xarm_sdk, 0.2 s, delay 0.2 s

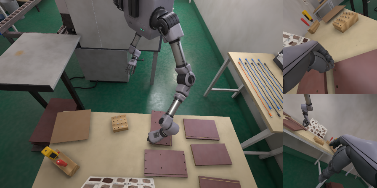R 60 -95 858, 51 34 -79, 66 44 61, 96, tips 15 -12 123, 26 105 124, 5 106 125, -16 106 122, -40 102 103. L 341 513 822, 0 0 -100, -86 52 0, 0, tips 15 -40 124, 21 -52 125, 5 -54 125, -12 -42 57, -28 -40 52. Base. Camera 673 727 1855, -41 -45 -79, -77 64 3
right.set_servo_cartesian([60.5, -95.1, 858.0, 142.1, 0.1, 123.5])
right.set_gripper_position(850)
right.move_thumb(15.1, -12.2, 123.0)
right.move_index(25.9, 105.4, 124.4)
right.move_middle(5.0, 106.4, 125.3)
right.move_ring(-16.1, 106.2, 121.7)
right.move_little(-39.7, 102.0, 103.2)
left.set_servo_cartesian([341.3, 513.2, 821.8, 179.9, 0.0, -121.2])
left.set_gripper_position(0)
left.move_thumb(15.2, -40.4, 124.0)
left.move_index(20.8, -52.1, 125.3)
left.move_middle(5.0, -54.4, 125.3)
left.move_ring(-11.7, -42.5, 56.8)
left.move_little(-27.6, -39.5, 51.7)
base.move(0.0, 0.0, 0.0)

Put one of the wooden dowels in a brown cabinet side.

right.set_servo_cartesian([60.2, -95.1, 857.8, 142.1, 0.1, 123.5])
right.move_thumb(15.5, -11.6, 123.2)
right.move_ring(-16.1, 106.2, 121.8)
left.set_servo_cartesian([338.1, 521.3, 815.4, 179.9, 0.0, -121.1])
left.move_thumb(15.2, -48.4, 121.0)
left.move_index(20.9, -48.4, 124.1)
left.move_middle(5.0, -48.4, 121.3)
left.move_ring(-11.7, -43.5, 55.8)
left.move_little(-27.6, -40.5, 50.7)
base.move(0.0, 0.3, 0.0)
